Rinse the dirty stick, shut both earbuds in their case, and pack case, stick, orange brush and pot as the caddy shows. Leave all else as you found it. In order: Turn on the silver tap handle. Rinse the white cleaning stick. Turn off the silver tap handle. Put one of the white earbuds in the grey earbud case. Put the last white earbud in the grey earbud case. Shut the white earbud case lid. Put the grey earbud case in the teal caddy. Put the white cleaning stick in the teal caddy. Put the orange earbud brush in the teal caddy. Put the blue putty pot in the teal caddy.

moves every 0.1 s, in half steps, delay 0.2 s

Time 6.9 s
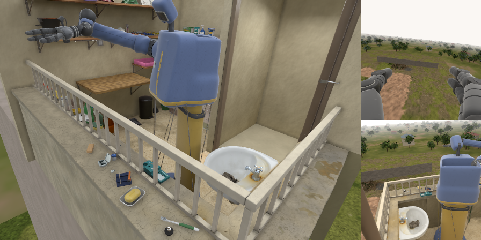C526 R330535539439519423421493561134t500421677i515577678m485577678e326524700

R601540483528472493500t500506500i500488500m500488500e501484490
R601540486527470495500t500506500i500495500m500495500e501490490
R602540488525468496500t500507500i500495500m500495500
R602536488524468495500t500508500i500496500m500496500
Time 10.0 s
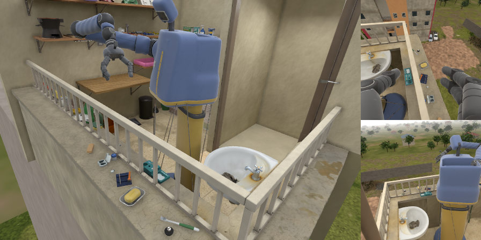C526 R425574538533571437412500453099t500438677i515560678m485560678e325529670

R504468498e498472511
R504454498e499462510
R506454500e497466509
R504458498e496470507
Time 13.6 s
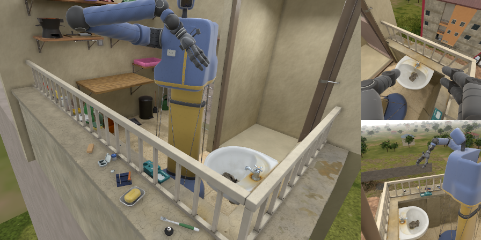C526 R545553544569571484478500402099t500438677i515560678m485560678e380507555

B483494568
B485495562
B487495557
B488496551
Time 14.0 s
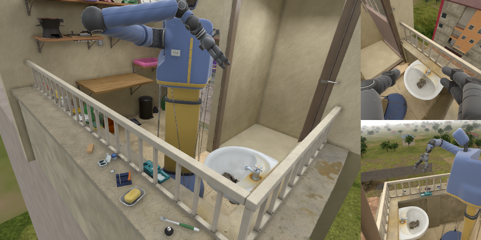C526 R570553561571571499499499400099t500438677i515560678m485560678e407507537

B489496543
B491497535
B493498528
B495499520
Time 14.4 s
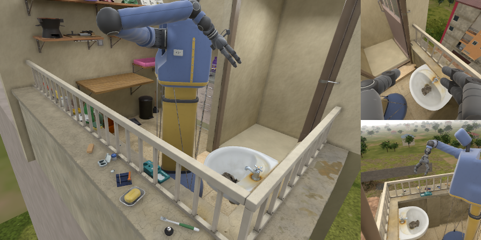C526 R584553574570571508512499401099t500438677i515560678m485560678e425507529

B497499512
hold
hold
R507506501503508500500t500501500i500498500m500498500
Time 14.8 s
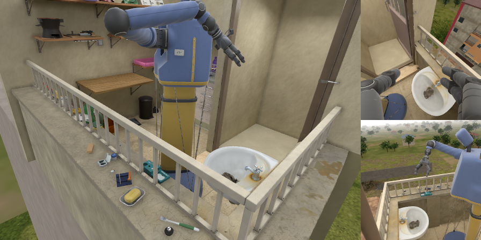C526 R588553578570571511516499401099t500438677i515560678m485560678e431507526

R516516498506516500500t500510500i500490500m500490500
R524528495510524498500t500512500i500488500m500488500
R528536493513530498500i500488499m500488499
R528540491514534497500t500505499i500488491m500488491
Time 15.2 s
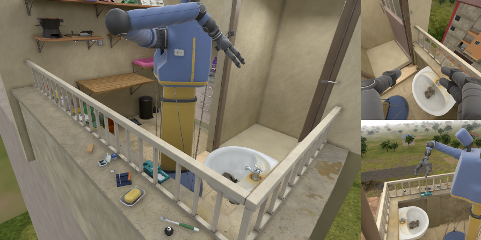C526 R591557576571570506502505400080t500448677i515551678m485551678e434509526

R529538489515534495500t500508492i500488486m500488486
R528540491515534495500t500511487i500488484m500488484
R525542491515534495500t500513484i500490490m500490490
R525542491515534492500t500511488i500496495m500496495
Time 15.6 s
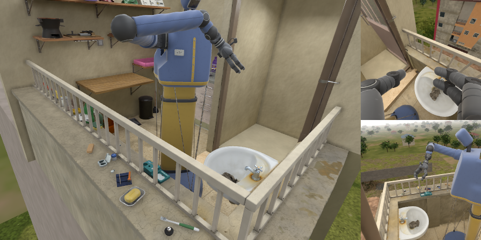C526 R597565574573568497481516403057t500457670i515536665m485536665e441515524

R527542492517534491500i500497499m500497499
R525542491518532492500t500503501
R524546489518532492500t500497508i500495499m500495499
R524546489518532492500t500495504i500499500m500499500
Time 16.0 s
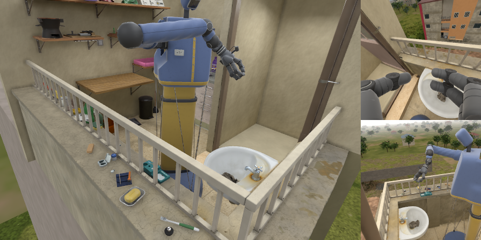C526 R602575571575565487459530414040t500468659i515531660m485531660e448523522

R522544491518532490500t500502497e524540495
R522546491518532490500
R520546491520530491500
R520546491521530489500
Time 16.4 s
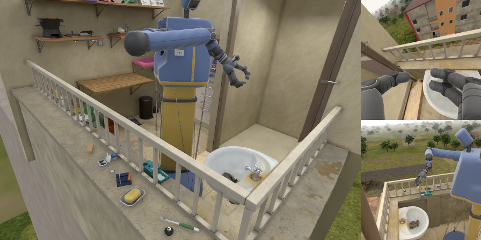C526 R606585567575562478443545431039t500468660i515530660m485530660e455531521

R520546491521530489500
R520546491521528489500
R520546491519528488500
R518548490522530488500
